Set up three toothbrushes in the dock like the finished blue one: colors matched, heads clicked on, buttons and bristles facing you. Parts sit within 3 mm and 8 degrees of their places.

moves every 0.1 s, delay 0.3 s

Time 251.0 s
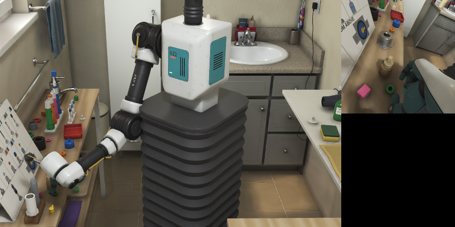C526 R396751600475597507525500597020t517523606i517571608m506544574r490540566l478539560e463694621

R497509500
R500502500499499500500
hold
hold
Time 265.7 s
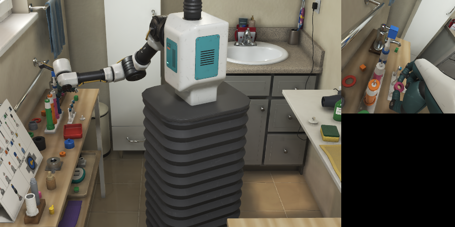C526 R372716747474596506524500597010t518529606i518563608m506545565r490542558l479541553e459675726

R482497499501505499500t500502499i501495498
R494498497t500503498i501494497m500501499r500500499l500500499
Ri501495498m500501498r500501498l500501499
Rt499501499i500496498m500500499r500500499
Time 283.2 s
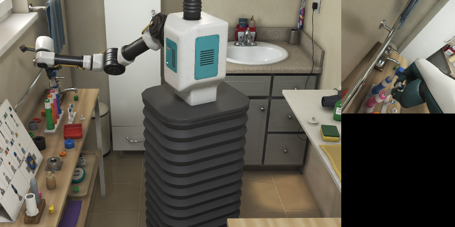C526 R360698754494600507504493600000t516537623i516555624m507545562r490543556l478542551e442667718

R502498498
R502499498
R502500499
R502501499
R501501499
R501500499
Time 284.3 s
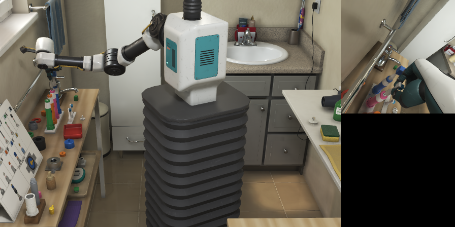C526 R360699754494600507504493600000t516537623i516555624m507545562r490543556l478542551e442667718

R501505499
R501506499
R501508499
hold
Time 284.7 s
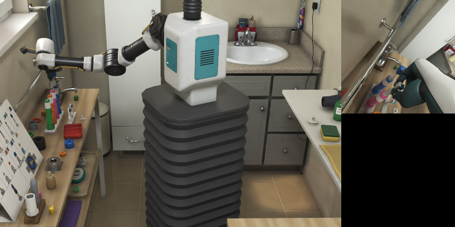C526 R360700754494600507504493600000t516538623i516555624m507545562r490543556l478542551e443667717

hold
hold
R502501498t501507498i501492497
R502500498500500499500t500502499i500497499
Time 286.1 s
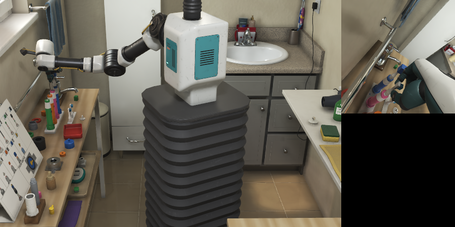C526 R360701754495600507504493600006t515532623i516562625m507543565r490540558l478539553e442667718

R500491500t500499500m499501504r500501503
R500496500499499500500r500500502
R501498499l501500502
Rm500500501r500499501
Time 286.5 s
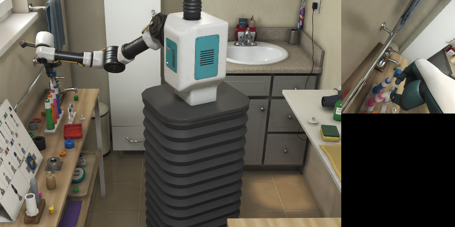C526 R360693753493600504502496600009t515530624i515565625m507543572r490541563l478539556e442665720

Rt500504500i501496500r500499501l500500502
Rl500500501
hold
Rt500503500i500496500
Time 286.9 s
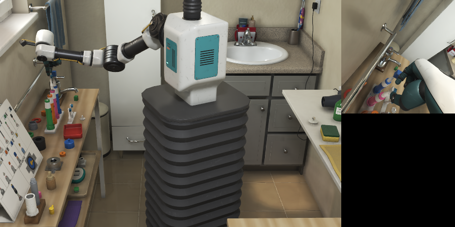C526 R359693753493600503501497600010t515529624i515565625m506543574r490541565l479539559e442664721

Ri500496500
Rt500503500i500496500
Rt499503500i500497500
Rt500499500i500499500
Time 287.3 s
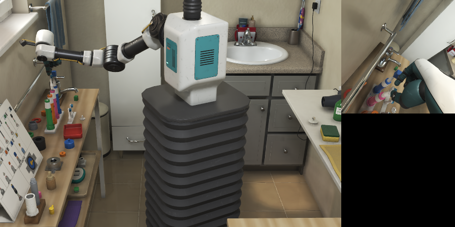C526 R359693753493600503501497600002t515534624i516559625m506543574r490540566l479539559e442664721

Rt500504499i501495499m500500499r500500499l500500499
Rt500502500i500499500m500501500r499500500l501500500
Rt500504499i500496499
Rt501508498i501492497m500500497r500500498l500501498
Rt500499500i500499500m500499500r501500500l500500501
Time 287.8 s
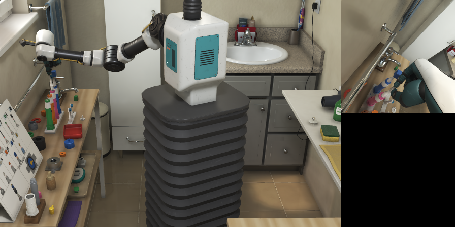C526 R360693753493600503501497600000t515537624i517555625m506543574r490540565l479539559e442664721

R501500500t500504499i500496499m500500499r500500499l500500499
R501501500t500501500i500499500m500500498r500501498l500500498
R501503500t500498501i500503501m500500501r500500501l500500501
R501505499t500498501m500500502
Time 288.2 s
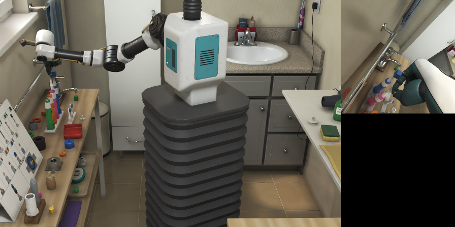C526 R359693753493600503501497600000t515539623i517553625m506543573r490540565l479539559e442664721

R502508499i499504501r500500502l500500502
R502511499i499505501r500500501
R501513499
R501516498i499507502l501500500
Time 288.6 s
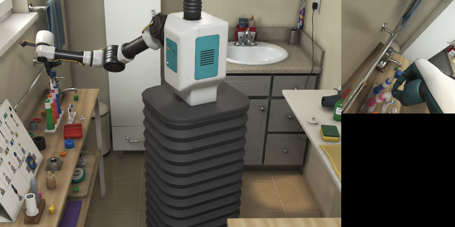C526 R359694754493600503501497600000t515538624i517552625m506543573r490540566l478539559e442664720

R501519498i499508503
R501521497i498509503
Ri498511504
Ri498512504
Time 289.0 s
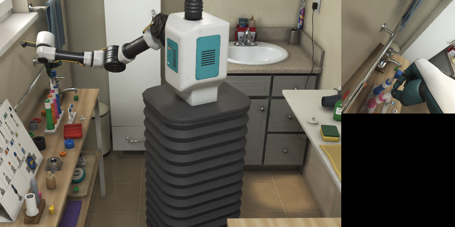C526 R359694754492600504501496600000t515537624i517551624m506544574r490540566l478539559e442665720

Ri498513504
Ri498514503
Ri498515503
R501516497t500495500i497521503
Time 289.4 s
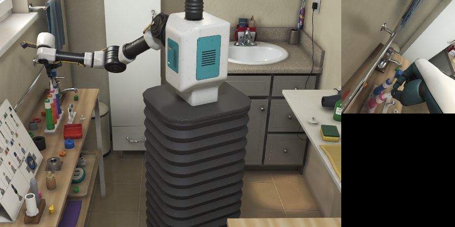C526 R359695754491600504501496600000t515537624i517551625m506544574r490540566l479539559e442665720

R502504497t500489500i497529502
R504494497498500498500i497529501
R513492499499500501500i498519498
R523491500499500503500i500498499
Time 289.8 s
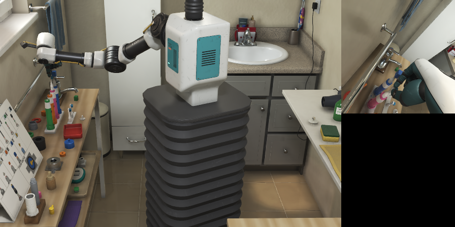C526 R360695754492600504501496600007t515533624i515566627m506544574r490540566l479539559e442665720

R531494500499499503500i501487500
R530505500499499504500i502485500
R525526502499499504500
R521542505499499504500
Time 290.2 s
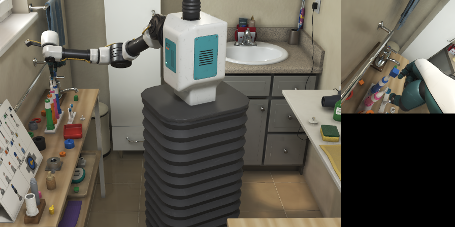C526 R367694755489599503501497600019t515526624i514577626m506544574r490540566l479539559e453661735

R518549507499499505500
R516549507499499506500
R516549506499499506500
R515545505499499505500
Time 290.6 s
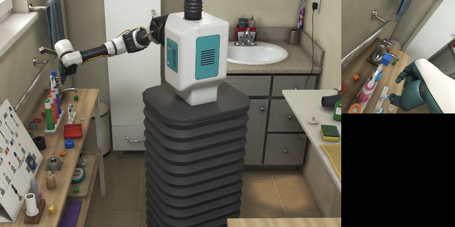C526 R376707756484599502500498600015t515526624i515568625m506544574r490540566l479539559e462652746

R513537505499500504500
R509524503500500503500
R504510501
R501502499
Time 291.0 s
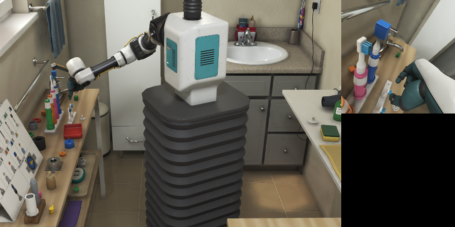C526 R382729759475597500499500600014t515526624i515568625m506544574r490540566l479539559e473662745

hold
hold
hold
hold
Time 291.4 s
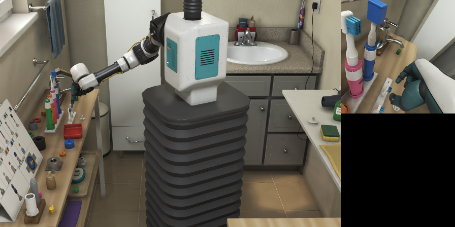C526 R383732760474597500499500600014t515526624i515568625m506544574r490540566l479539559e474664744

R499498499
hold
hold
hold
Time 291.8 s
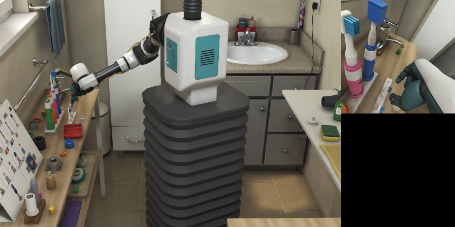C526 R383732760474597500499500600014t515526624i515568625m506544574r490540566l479539559e474665744

R498505499
R495512500499500500500
R494514499
R496512498
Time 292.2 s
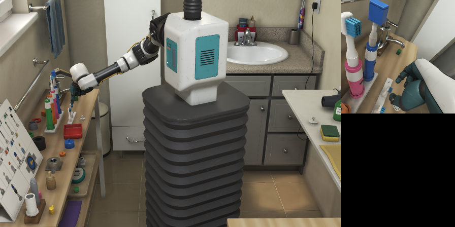C526 R382733760474597500499500600014t515526624i515568625m506544574r490540566l479539559e474666742

R498508498
hold
hold
hold
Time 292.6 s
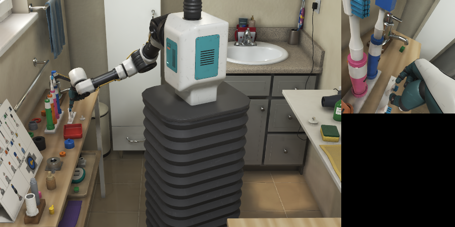C526 R380739760474597499499501600014t515526624i515568625m506544574r490540566l479539559e473673736

hold
Rt500504500i500496500
hold
Rt500505500i500496500
Rt500504500i500495500
Rt500504500
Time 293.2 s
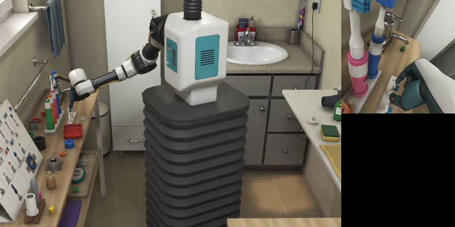C526 R380739760474597499499501600010t515529624i515565625m506544574r490540566l479539559e473673736

Rt499504500i500495500
Rt500504500i501495500
Rt500504500i501495500
Rt500501499i500498499
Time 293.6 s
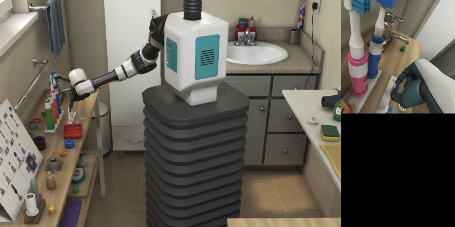C526 R380739760474597499499501600003t515534624i516560625m506544574r490540566l479539559e473673736

Rt500506498i500494498m500500499r500500499l500500499
Rt501510496i501490496m500500497r500500497l500500497
Rt501513496i502488496
R500496499m500500497r500500497l501500497
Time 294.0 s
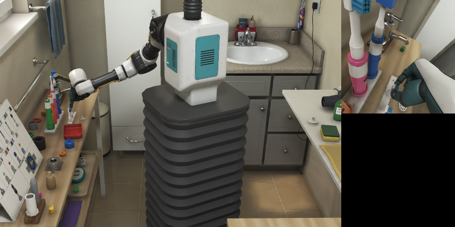C526 R380739760474597499499501600001t515535625i516558626m506544574r490540566l479539559e473673736

R500485499t501512496m500500497r500500497l501501498
R498472498501499500500t502513496i502488496m500500497r500500497l501501498
R493461490m500500497r500500497l500500498
R488454482i502487495m500500497r500500497l500500498
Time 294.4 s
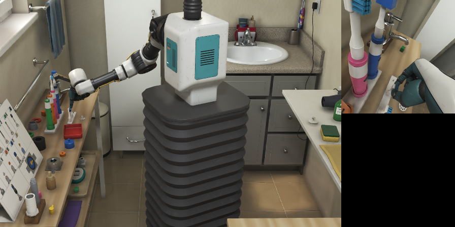C526 R380737760474597499499501600000t515537624i516557625m506544570r490540562l479540556e473671738

R485451479m500500497l500500498
R484450478m500500497r500501498l500501498
R483449477
R484450477m500501497r499501498l500501499
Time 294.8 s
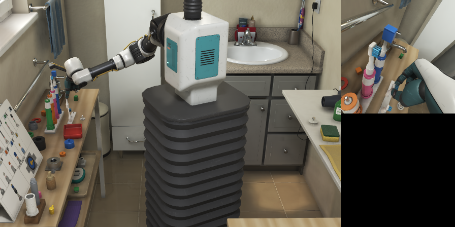C526 R376722755474596500498500600000t515537624i516557625m506544567r491540559l479540553e470663743

R484451478
R485454479
R488474483r500502499l500501499
R492494487
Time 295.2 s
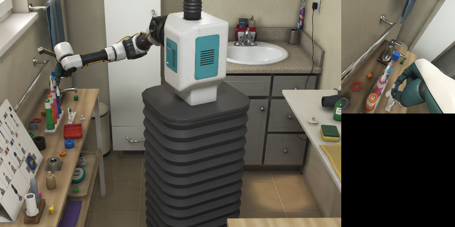C526 R368698745474597500498500600000t515537624i516557625m506545563r490541557l479541552e460659741

R496502493
hold
hold
hold
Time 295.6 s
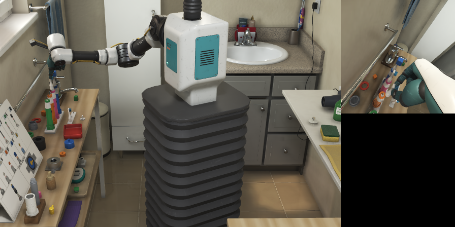C526 R364692739474597500498500600000t515537624i516557625m506545563r490543556l478542551e454666732

R501499499
hold
R499499499500501499500
R495500500500503498500
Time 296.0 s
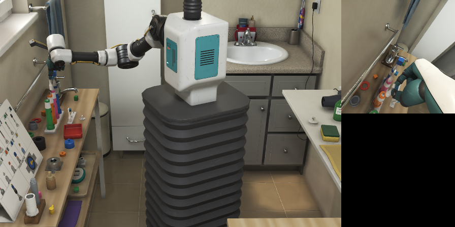C526 R364692740474597500498500600000t515537624i516557625m506545563r490543556l478542551e455666732

R493501500500504497500
R492502500500504497500
R494501499500503497500
hold
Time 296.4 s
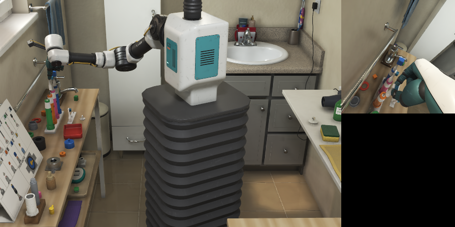C526 R363693740477597500501500600000t515537624i516557625m506545563r490543556l478542551e451668726

hold
R502498500501500501500
hold
hold
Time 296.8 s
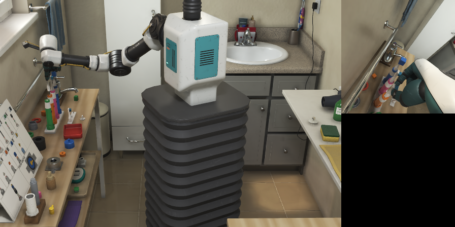C526 R361694740480598501504500600000t515537624i516557625m506545563r490543556l478542551e448669721

R501499499
hold
R501500500
R501501500
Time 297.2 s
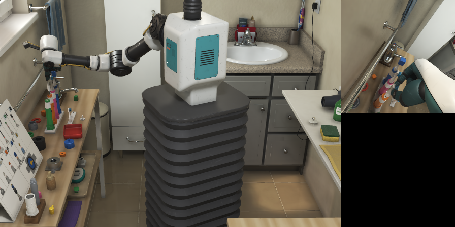C526 R361694740479598501504499600000t515537624i516557625m506545563r490543556l478542551e448670722

R502503499
R502504499
R501504499
R501505499
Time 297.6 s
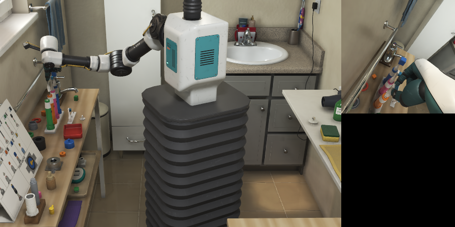C526 R361695740479598501504499600000t515537624i516557625m506545563r490543556l478542551e448670722

R501507499
R501509500
hold
hold
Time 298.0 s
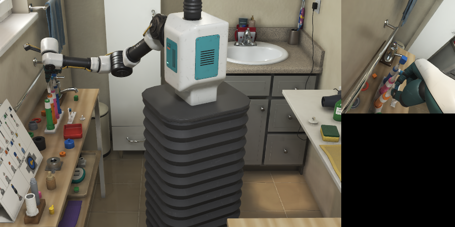C526 R361697740478598502504499600000t515537624i516556625m506545563r490543556l478542551e449671721

hold
R501502499t501507498i501494498
R501501499t500501500i500499500
R501500499t500498500i500502500
R501499499t500496500i500504500
R501497499t500495500i499504500
R501495499
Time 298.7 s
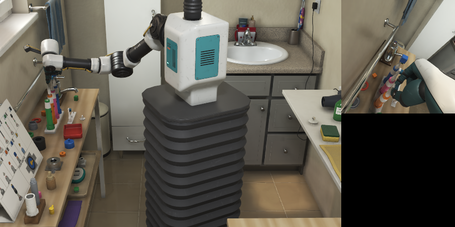C526 R361698740479598502504499600001t515535624i516558625m506545563r490543556l478542551e449671721

R501487498i499502500m500499504r500500503l500498503
R500481498i500502500r500499504l500499503
R500485499t500499500m500499508r500498507l501498506
R501493499i500501500m500500505l500499504
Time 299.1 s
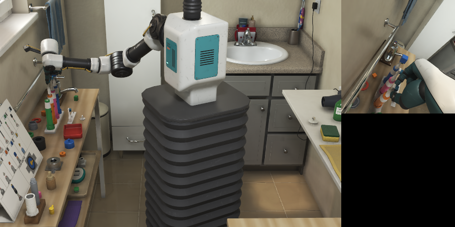C526 R361696740479598501504499600008t515531624i515562625m507545563r490543557l478542551e449671721

Rm500500504r500500503l500500503
Rm500500502r500500502l500500502
Rm500500502r500500502
Rm500500502
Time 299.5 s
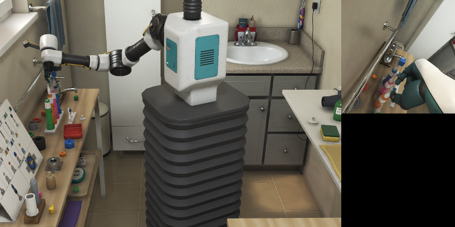C526 R361693740479598501504499600009t515530624i515564625m507544570r490541563l478540557e448669722

Rm500500502r500499501l501500501
Rr500499501
Rm500500501l500499501
Rl500499501
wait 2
Rt500505500i501495500
hold
Ri500495500
Rt500504500i500496500
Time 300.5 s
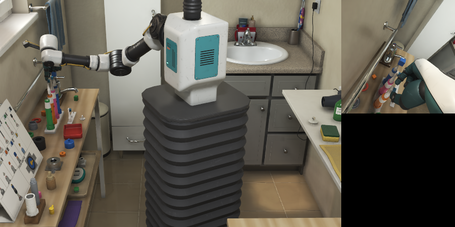C526 R361693740479598501504499600008t515531624i516563626m507544574r490540566l479539560e448669722

Rt500503499i500497499
Rt500508498i501492498m500500498r500501498l500501498
Rt500501499i500498499m499500500r500501500l501500500
Rt500505498i501494498m500500499r500500499l500500499
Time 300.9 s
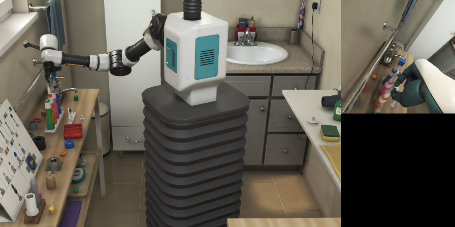C526 R361693740479598501504499600000t515536624i516557626m507544574r490540566l479539560e448669722

Rt501508497i502491497m500500497r500500497l500500497
Rt501510497i502490496l501500497
Rt501506498i501494498m500500497r500500497l501501497
Rt500497502i499505502m500500504r500500504l500500503
R500499499t500498501i500502501m500500503r500500503l500500503
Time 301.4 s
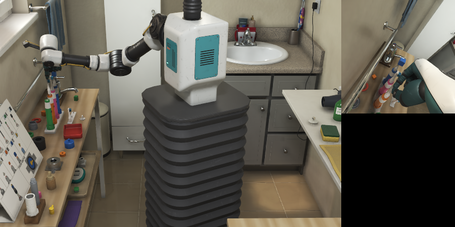C526 R361693740479598501504499600000t515540623i517552624m506544572r490540564l479539558e448669722

R498500499t500499500i499500500m500500501r500500501l500500501
R497502499t499499501i499502501m500500502r500500501l500500501
R499504499i499502501
R500506499t500499501i500503501
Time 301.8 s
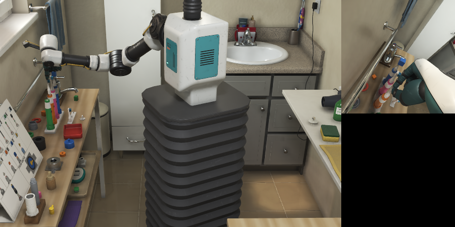C526 R361693740479598501504499600000t515539624i517554625m507543573r490540565l479539558e448670721

R501509500
R501512499i499504501
R501514499i499506501
R501517498
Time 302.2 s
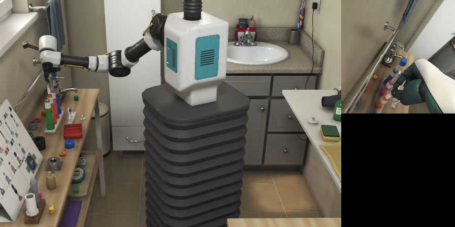C526 R360694740478598502504499600000t515538625i517553625m506543575r490540566l479539559e447670720

R501519498t500501499i499507502
R500520498i498508502
Rt500502499i498508503
Rt500506498i499503501m500500499
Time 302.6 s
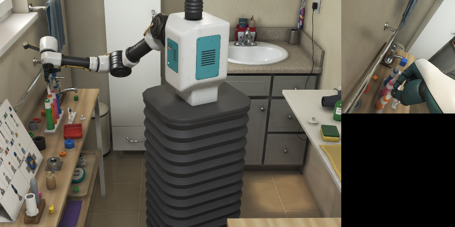C526 R360695740477597503504498600000t515537625i517553624m506543575r490540566l479539559e448671720

R501516497t501509498i500499500m500500497r500500498l500500498
Rr500500497
R501509497t500504499m500500499r500500499l500500499
R502496497t500499500m500500502r500500502l500500501
R510490498499500499500t500497500i500502500r500500502l500500502
